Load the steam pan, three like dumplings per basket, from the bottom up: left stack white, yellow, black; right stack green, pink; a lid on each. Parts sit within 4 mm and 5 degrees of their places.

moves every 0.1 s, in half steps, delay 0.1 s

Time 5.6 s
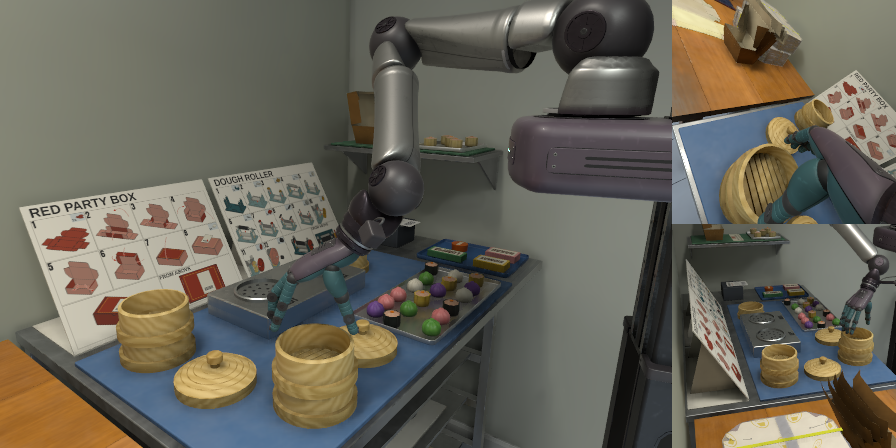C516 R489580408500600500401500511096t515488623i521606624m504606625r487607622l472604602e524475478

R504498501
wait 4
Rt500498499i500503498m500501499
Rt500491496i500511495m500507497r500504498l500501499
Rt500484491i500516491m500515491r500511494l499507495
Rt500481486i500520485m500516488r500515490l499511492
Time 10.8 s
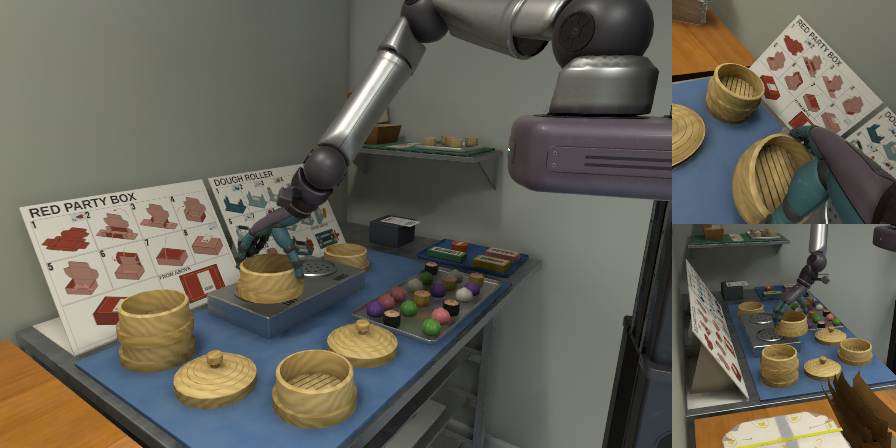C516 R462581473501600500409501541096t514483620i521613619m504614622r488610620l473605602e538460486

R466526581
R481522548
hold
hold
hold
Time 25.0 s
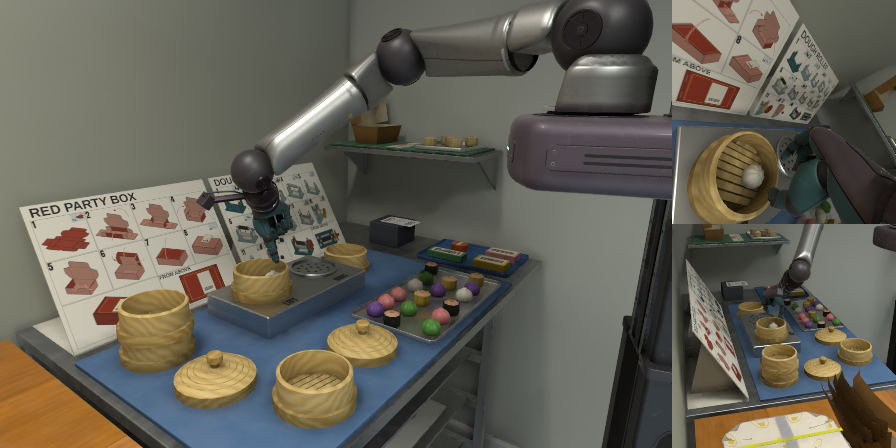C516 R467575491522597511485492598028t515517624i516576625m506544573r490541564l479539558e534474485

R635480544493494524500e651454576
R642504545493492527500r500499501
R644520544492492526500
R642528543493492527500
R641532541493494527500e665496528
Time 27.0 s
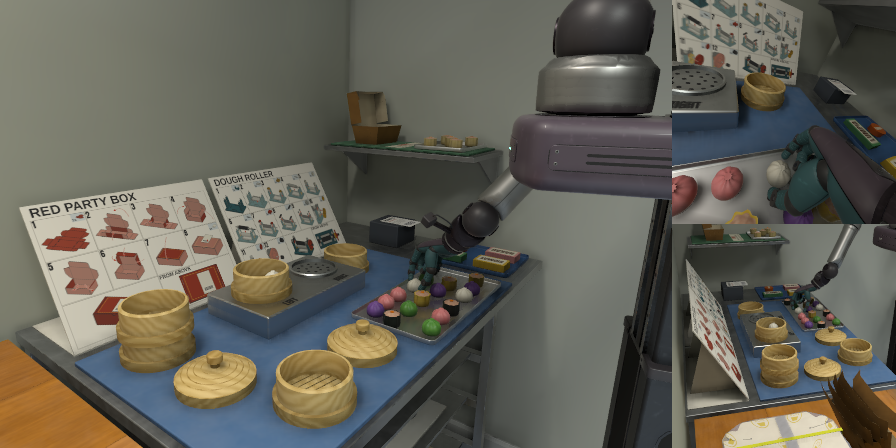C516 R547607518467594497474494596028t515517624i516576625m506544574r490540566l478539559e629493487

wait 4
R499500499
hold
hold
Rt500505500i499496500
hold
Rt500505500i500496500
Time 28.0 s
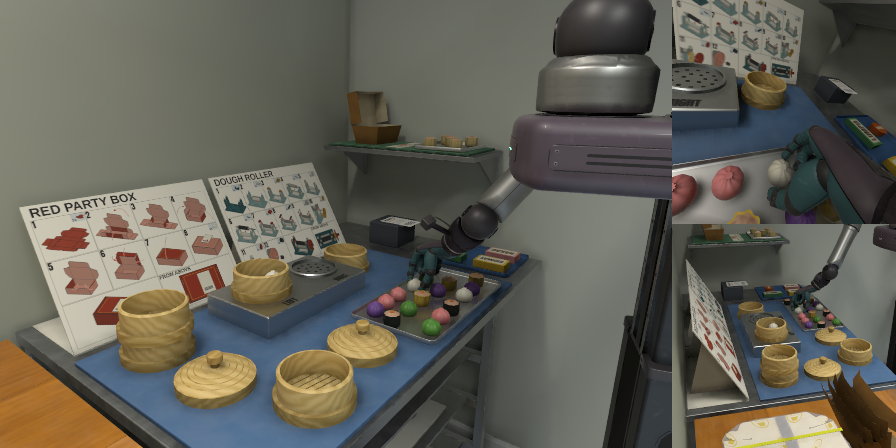C516 R546608518467595497474494596027t515518624i515575625m506544574r490540566l478539559e628493487

Rt500504500i500496500
Rt500504500i500496500
Rt500502500i500498500
Rt500503499i500497499m500500498r500501498l501501498
Rt500505499i501495499m500500497r500500497
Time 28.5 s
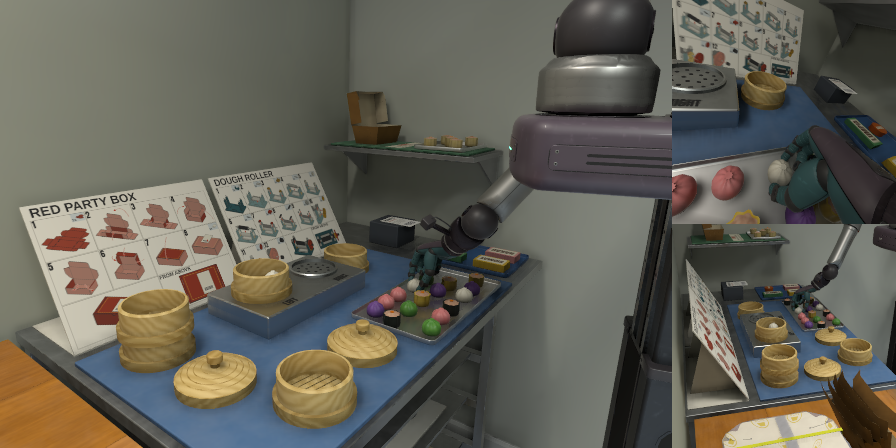C516 R546608518467595497474494596021t515522625i515572625m506544574r490540566l478539559e628493487

Rm500500497l501500498
Rm500500497r500500497l500500498
R499492499
R499478499m500500498r499501498
R489458495500496500500
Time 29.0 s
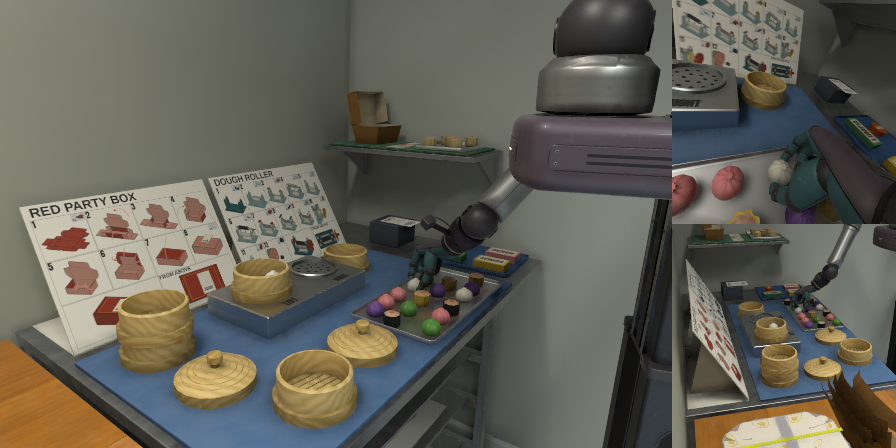C516 R546607518467595497474494596019t515523624i516571625m506544569r490540561l479540556e628492487

R469436486500490500500
R444426477500480500500
R420428468500468500500
R406438462500458500500e445444531
R397448460500452500500e435456530
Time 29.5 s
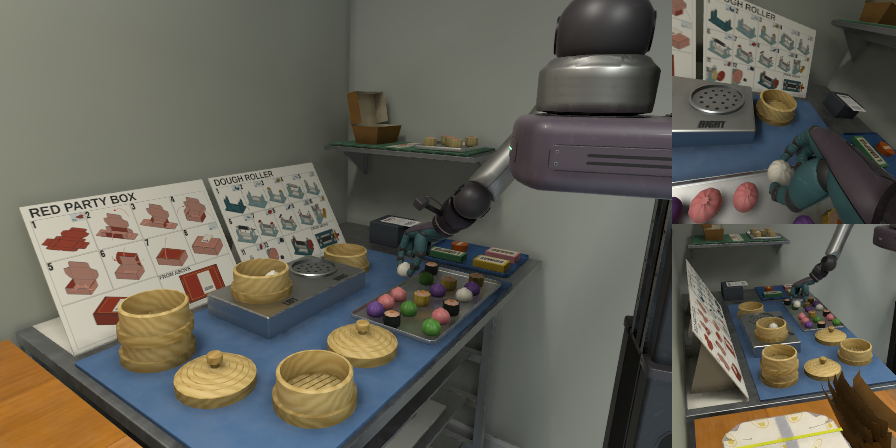C516 R537595514468595493462494592019t515524624i516571625m506544568r490541561l479540556e624482491

R395456460500450500500e434462528
R393462458500450500500
R393466458500450500500
R392468457500450500500
R390468458501450501500
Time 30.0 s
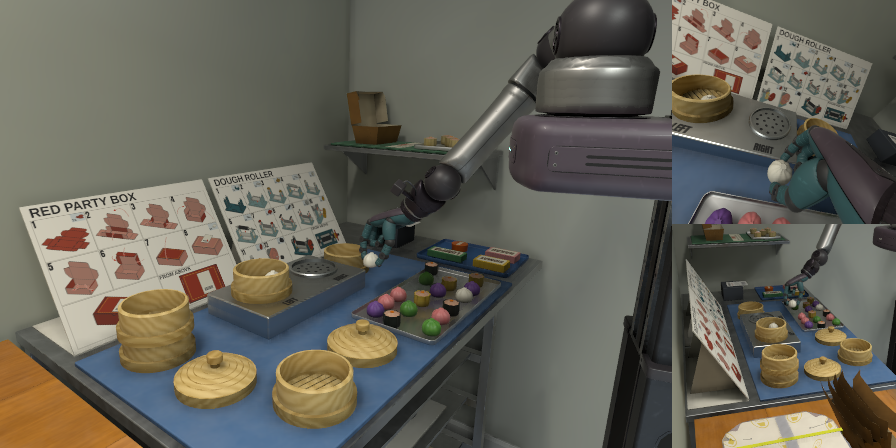C516 R514586505473595482430494571018t515524624i516571625m506544568r490541561l479540556e606473498

R390470455500450500500
R392470457500452500500
R390468455500452500500
R390470455500450500500
R389470457500450503500
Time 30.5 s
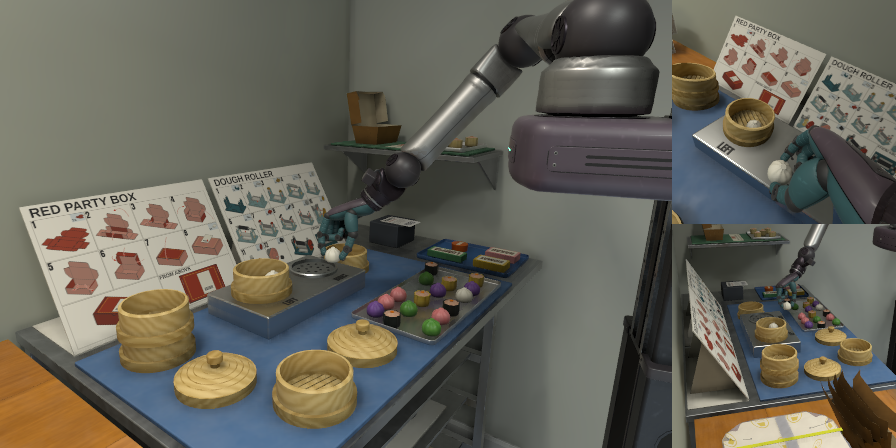C516 R491580496481595474410494543018t515524624i516571625m506544568r490541561l479540556e588470500

R390472455499450501500
R390474455499452501500
R389480454500452500500
R386488454501452501500t501504500l500501499
R393510455501458501500
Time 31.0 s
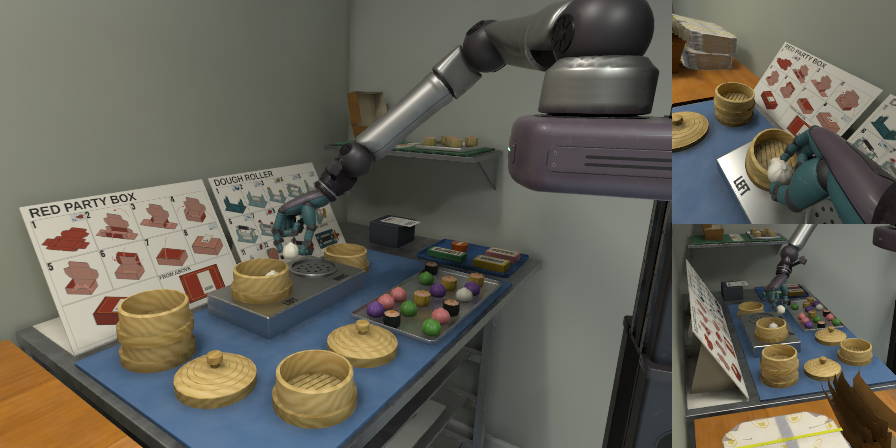C516 R468576487491595469401494509018t515524624i516571625m506544568r490541561l479540555e569474500

R409544462500468500500
R437568473500480500500
R466574484t501504499i500496500
R489566492
R499554496
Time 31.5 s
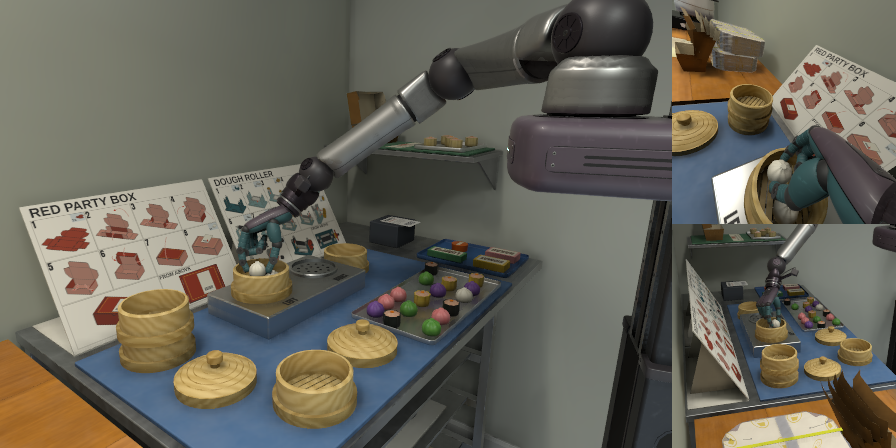C516 R456586482497595468400494494018t516525625i515571625m506544568r490541560l478541555e556486496

R501538499
R501522499
hold
hold
hold
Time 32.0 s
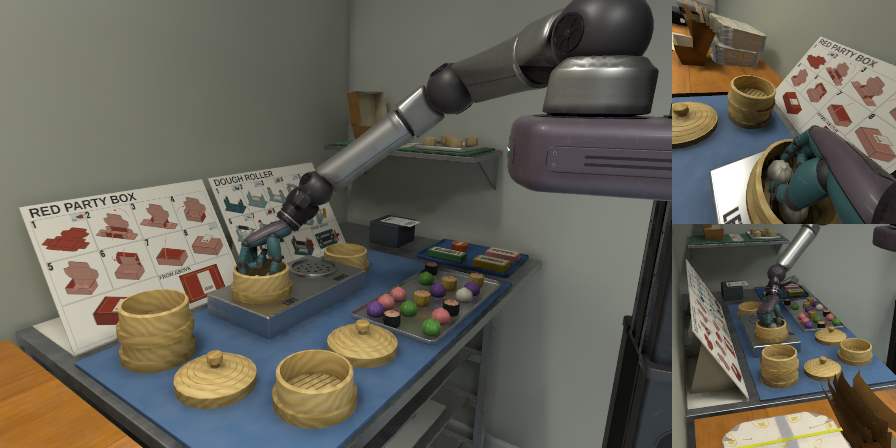C516 R456593482496595468400494494017t516525624i515571626m506544568r490541560l478541555e555493495

hold
Rt499504499i500495499
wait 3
Rt500502500i500498500
R501496499t501500500i500501500
R501494499t500498500i500502500
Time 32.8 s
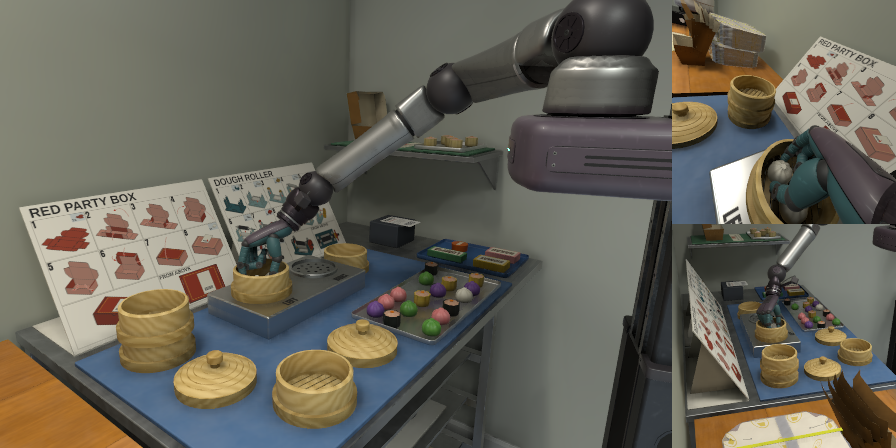C516 R456593482496595468400494494017t516525624i515570625m506544568r490541560l478541555e555493495

R501490499t500496500i500504500
R501474499t500493500i500506500m500500502r500500501l500500501
R504454499i500504500m500500504r500500502l500500502
R518424501t499496500m500500504
R538406506503502500500m500500503r500500502l500500502
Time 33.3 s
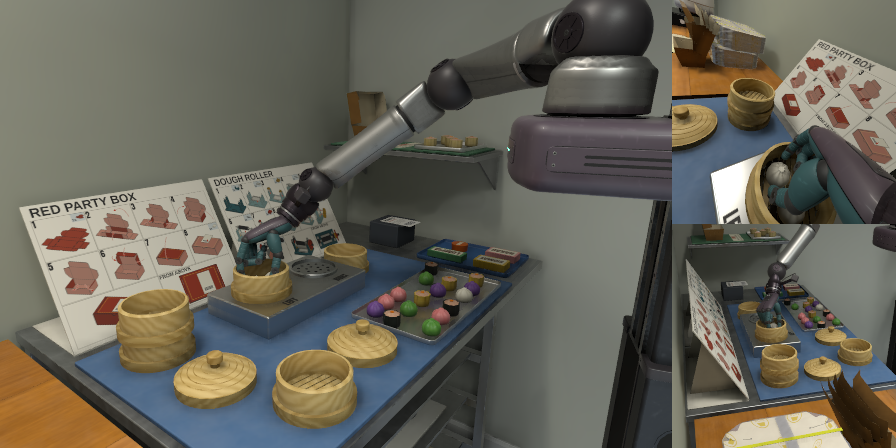C516 R456588482496595468400494494027t516518625i515577626m506544571r490541562l478540556e556488496

R575418511508502500500m500500502r500500502
R608446515514504500500r500500502
R632478519520504500500m500500501r500500502l501500501
R642498520523504500500
R642510520523504500500l501499501
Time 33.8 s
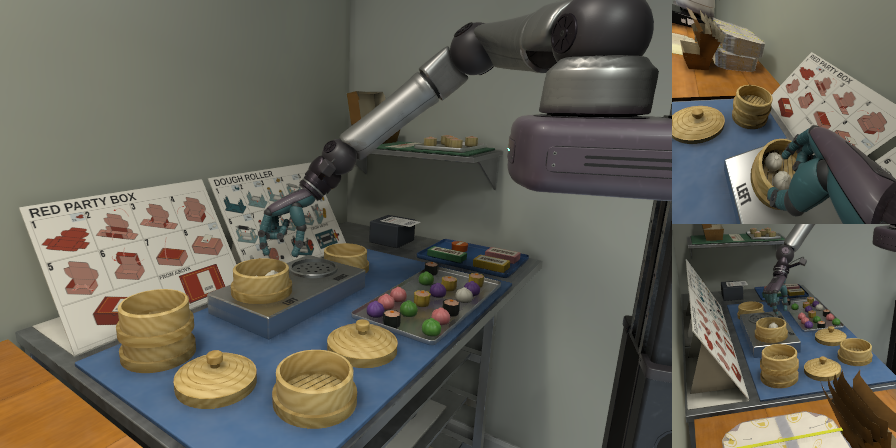C516 R474576485495597476400494496029t515517625i515577626m506544574r490541565l478540558e573470500

R642518520524504498500r500499501
R642520520524504498500
R642522520525504500500l500499501
R642522520525504500500
R640522519525506500500
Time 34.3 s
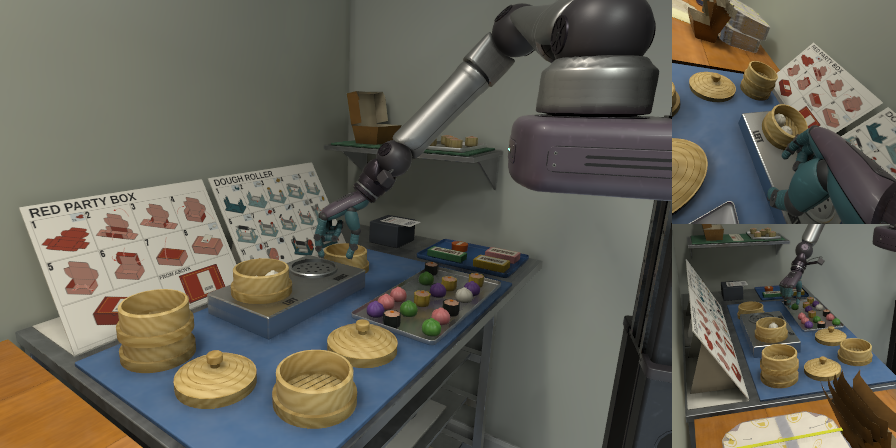C516 R502580491495600493400495498029t515517625i515577626m506543574r490540566l479539560e594464499

R640522519524506498500
R640522519524506498500
R642522520524504498500
R640522519525504500500
R640524519525504500500
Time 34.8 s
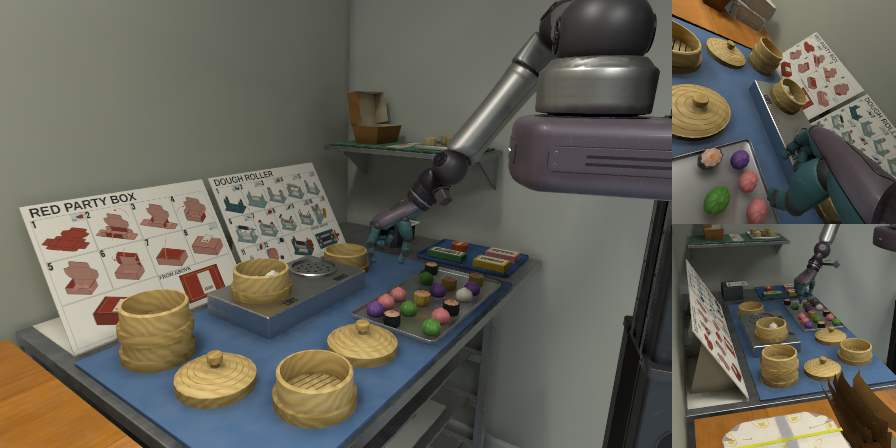C516 R531584496496599511400495501029t515517625i515577626m506543574r490540566l478539560e617464493

R636526517524506501500
R618524516520504500500
R598520514517504500500
R581518511516502498500e575524442
R578524511513504498500e546512461
